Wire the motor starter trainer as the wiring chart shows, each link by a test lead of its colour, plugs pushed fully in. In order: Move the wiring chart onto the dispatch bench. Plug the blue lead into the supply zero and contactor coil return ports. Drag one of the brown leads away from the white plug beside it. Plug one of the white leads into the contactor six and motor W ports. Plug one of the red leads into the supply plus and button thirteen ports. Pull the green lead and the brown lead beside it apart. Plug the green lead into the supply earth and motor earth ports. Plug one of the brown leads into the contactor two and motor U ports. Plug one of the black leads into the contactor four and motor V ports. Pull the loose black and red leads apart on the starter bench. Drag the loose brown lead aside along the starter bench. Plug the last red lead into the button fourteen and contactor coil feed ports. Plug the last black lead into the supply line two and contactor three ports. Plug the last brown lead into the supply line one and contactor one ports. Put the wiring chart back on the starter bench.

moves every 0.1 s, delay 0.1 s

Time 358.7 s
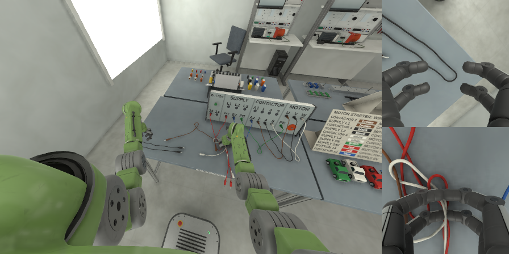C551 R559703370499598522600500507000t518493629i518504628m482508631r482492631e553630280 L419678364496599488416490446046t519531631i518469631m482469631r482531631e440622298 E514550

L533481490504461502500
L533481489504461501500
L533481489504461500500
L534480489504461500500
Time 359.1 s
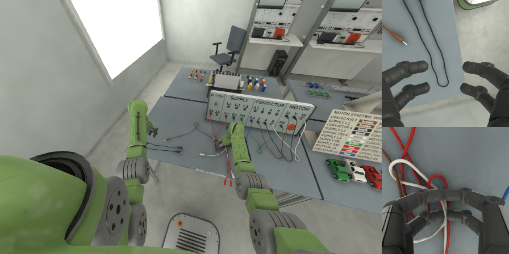C551 R559703370499598522600500507000t518493629i518504628m482508631r482492631e553630280 L432670360498600494458494409046t519531631i518469631m482469631r482531631e446619289 E514550

L533481489504461500500
L531482490504463499500e509496485
L521488493503475499500e506501492
L509495496
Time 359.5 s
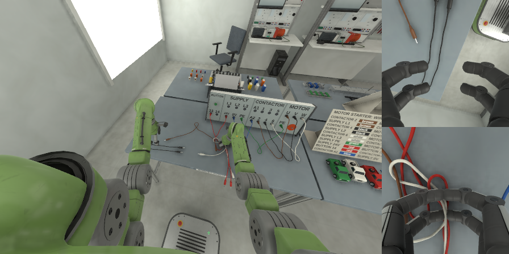C551 R559702370499598522600500507000t518493629i518504628m482508631r482492631e553630280 L445662357500600500510501400046t519531631i518469631m482469631r482531631e450614281 E514550

hold
hold
hold
hold
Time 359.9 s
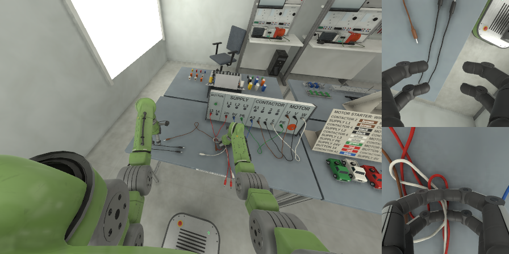C551 R559702370499598522600500507000t518493629i518504628m482509631r482492631e553630280 L446662356500600500513500401046t519531631i518469631m482469631r482531631e451615280 E514550

hold
L500500499
hold
hold
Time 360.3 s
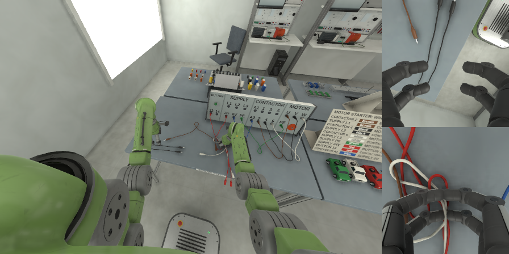C551 R559702370499598522600500507000t518493629i518504628m482508631r482492631e553630280 L446662356500600500513500401046t519531631i518469631m482469631r482531631e451615280 E514550

hold
hold
hold
hold
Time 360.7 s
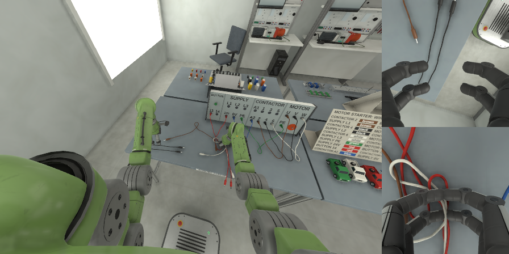C551 R559702370499598522600500507000t518493629i518504628m482509631r482492631e553630280 L446662356500600500513500401046t519531631i518469631m482469631r482531631e451615280 E514550

B501500500
B507500500
B519500500
L501500501 B531500500
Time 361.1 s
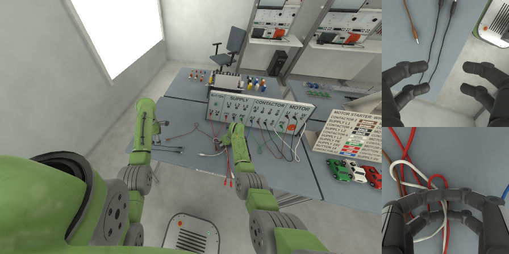C551 R559702371499597522600500507000t518493629i518504628m482509631r482492631e553630280 L446662357500600501513501401046t519531631i518469631m482469631r482531631e451615281 E514550

B537501500
B536501500
B529500500
B517500500
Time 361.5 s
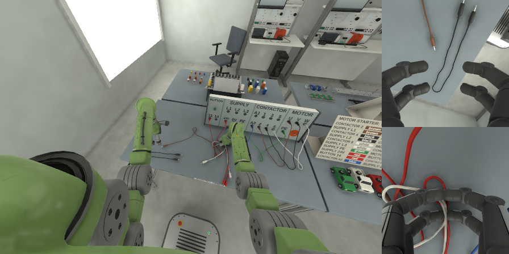C551 R559703370498598522600500507000t518493629i518504628m482508631r482492631e552630277 L446662356500600500513500401046t519531631i518469631m482469631r482531631e450615277 E514550

hold
hold
hold
hold
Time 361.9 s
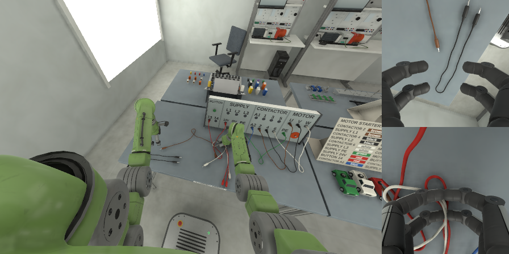C551 R559701370499597523600500507000t518493629i518504628m482508631r482492631e553631279 L446661356500600501513501401046t519531631i518469631m482469631r482531631e451615280 E514550

hold
hold
hold
hold
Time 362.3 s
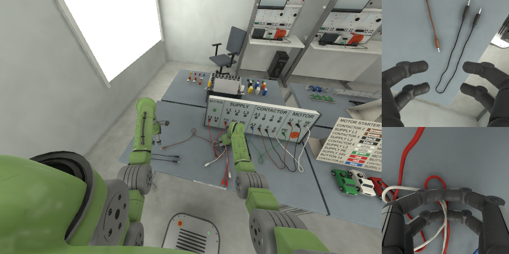C551 R559702370498598522600500507000t518493629i518504628m482508631r482492631e553630279 L446662357500600500513500401046t519531631i518469631m482469631r482531631e450615280 E514550

hold
hold
hold
hold
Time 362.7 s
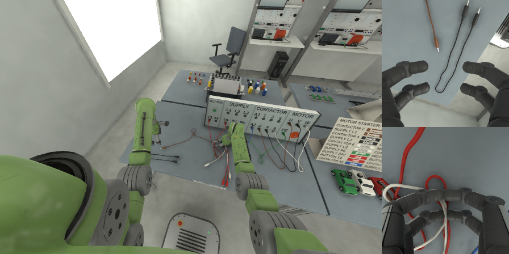C551 R559702370499597522600500507000t518493629i518504628m482509631r482492631e553631280 L446662357500600501513501401046t519531631i518469631m482469631r482531631e451615281 E514550

hold
hold
hold
hold
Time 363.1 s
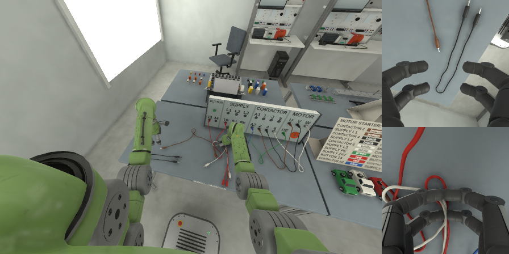C551 R559702370499598522600500507000t518493629i518504628m482508631r482492631e553630279 L446662356500600500513500401046t519531631i518469631m482469631r482531631e451615280 E514550

hold
R501499498 B501500500
R501500498 B501501500
R502500497 B502502500
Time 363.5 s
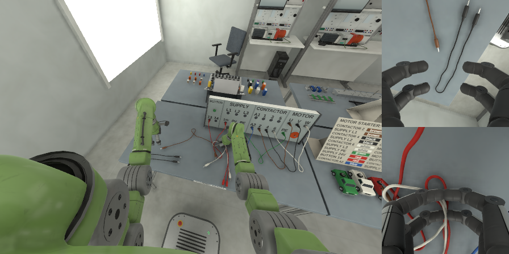C551 R559702370499597522600500507000t518493629i518504628m482508631r482492631e553630280 L446662357500600500513500401046t519531631i518469631m482469631r482531631e451615281 E514550

R502499495 B503503500
R502499494 B505503500
R502500493 B505504500
R503499492 B506505500
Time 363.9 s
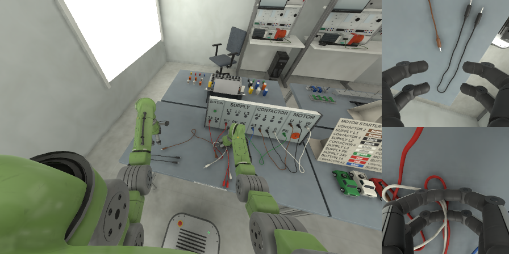C551 R560702368499597522600500507000t518493629i518504628m482508631r482492631e553631278 L446662357500600500513500401046t519531631i518469631m482469631r482531631e451615280 E514550

R504499490 B507506500
R505499490 B508506501
R505500489 B508506501
R505500488 B509507500
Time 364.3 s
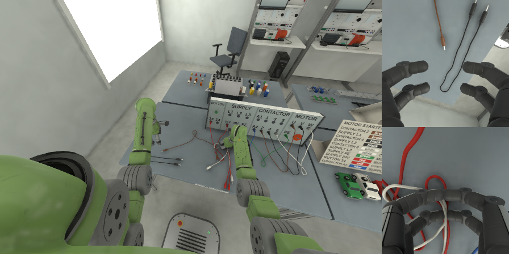C551 R562702365498597522600500507000t518493629i518504628m482508631r482492631e554634274 L446662357500600500513500401046t519531631i518469631m482469631r482531631e451615280 E514550

R506500487 B510508500
R506499486 B510509500
R506499486 B511509501
R506499485 B512510500
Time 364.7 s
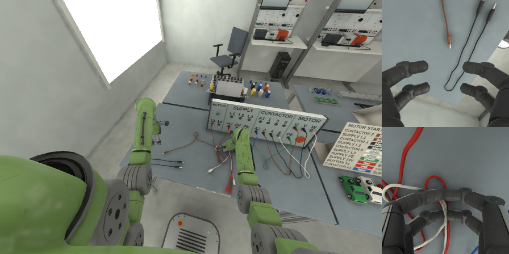C551 R564702360498597522600500507000t518493629i518504628m482508631r482492631e554636269 L446662357500600500513500401046t519531631i518469631m482469631r482531631e451615280 E514550

R507500485 B512510500
R507500484 B512510500
R507499483 B513510501
R508500483 B514511501
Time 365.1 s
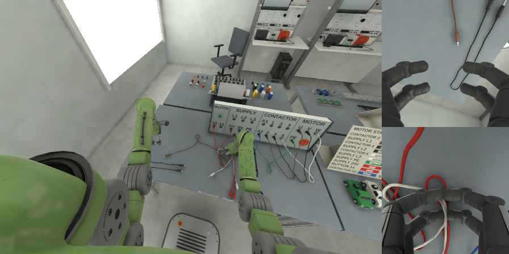C551 R567702353498597522600500507000t518493629i518504628m482508631r482492631e555639263 L446662357500600500513500401046t519531631i518469631m482469631r482531631e451615280 E514550

R508500484 B513511501
R508500483 B513511500
R507500482 B514511500
R508499482 B514512500
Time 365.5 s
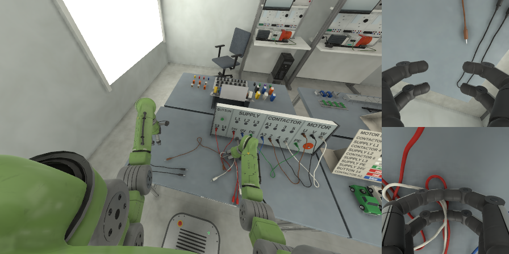C551 R570702347498597522600500507000t518493629i518504628m482508631r482492631e555641257 L446662357500600500513500401046t519531631i518469631m482469631r482531631e451615280 E514550

R508499483 B514512501
R507500483 B514511501
R507499483500501500500 B514510500
R508500484 B513510500
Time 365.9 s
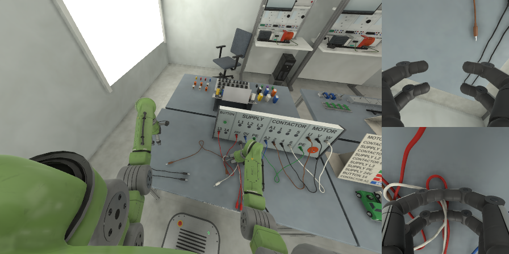C551 R573702340499597522600500507000t518493629i518504628m482508631r482492631e555643251 L446662357500600500513500401046t519531631i518469631m482469631r482531631e451615280 E514550

R508500484 B512511500
R507499484 B512511501
R506499484 B512510500
R506499486 B512509500
